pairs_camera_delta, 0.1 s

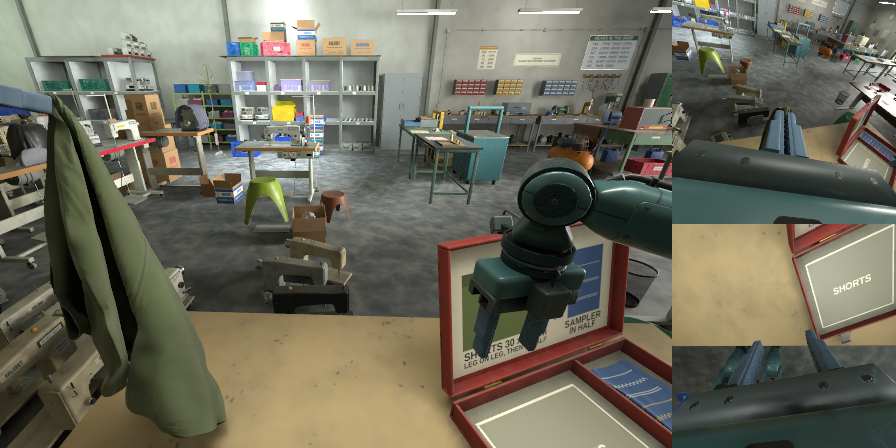R 223 156 401, -1 91 42, 98 -7 17, 59. L -362 -146 366, 40 -9 91, 91 18 -38, 3. Base. Head 0 24. Camera 677, 0 -91 -41

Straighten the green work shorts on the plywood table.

R: position x=+0 y=+0 z=+0 | L: position x=-34 y=+2 z=+1 rotation rx=-1.0 ry=-2.3 rz=-1.0 grip=-3 | base forward=+0 left=+0 turn_left=+0.0
